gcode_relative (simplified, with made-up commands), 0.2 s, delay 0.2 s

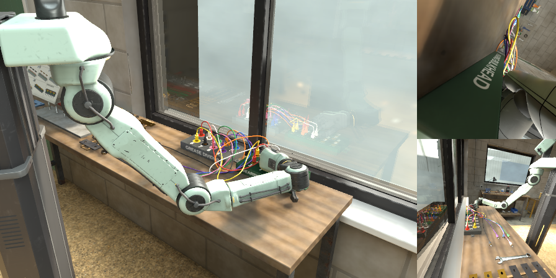R 711 280 55, 62 76 -21, -78 63 -3, 11, tips 22 35 129, 23 78 131, 8 53 88, -14 48 79. Base. Camera 182 -883 742, 19 88 -44, 98 -21 0

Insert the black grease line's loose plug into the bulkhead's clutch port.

G91 G1 X-14.5 Y-12.6 Z6.6 A-0.9 B0.7 C0.5 S10.6
